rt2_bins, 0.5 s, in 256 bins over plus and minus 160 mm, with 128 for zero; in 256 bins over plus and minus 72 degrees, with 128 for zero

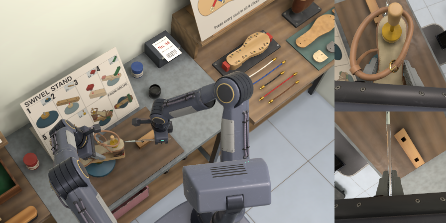R 430 -190 932, 1 0 -100, 85 -52 1, 5. L 528 12 926, -23 -45 -86, -89 46 0, 51. Base. Camera -161 325 2590, 35 -32 -88, -62 -78 4

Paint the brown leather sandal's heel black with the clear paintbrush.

0 78 178 128 127 128 72 255 128 128 128 128 128 128 178 128 128 128
